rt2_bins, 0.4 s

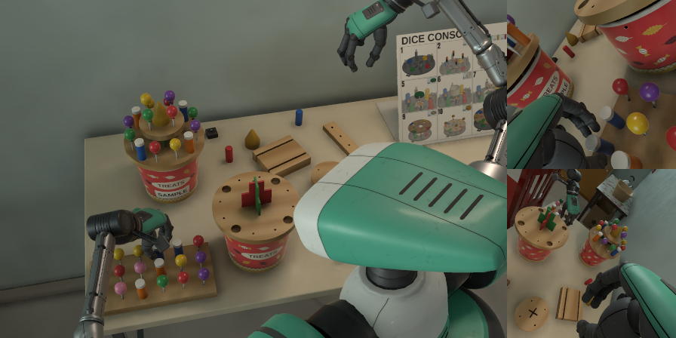R 479 -370 357, -1 0 -100, 49 87 -1, 22, tips 15 28 125, 24 65 126, 7 65 126, -10 40 66, -22 40 59. L 571 146 63, 0 0 -100, -40 92 0, 28, tips 15 -26 125, 23 -68 125, 6 -69 125, -10 -40 66, -21 -39 59. Base. Camera -137 486 1126, 51 -45 -73, -66 -75 0

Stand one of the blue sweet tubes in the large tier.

0 128 128 128 128 128 128 196 128 128 128 128 128 128 128 128 128 128 128 128 128 128 128 128 128 128 128 128 128 218 128 122 128 128 134 128 128 133 128 128 128 128 128 128 128 128 128 128
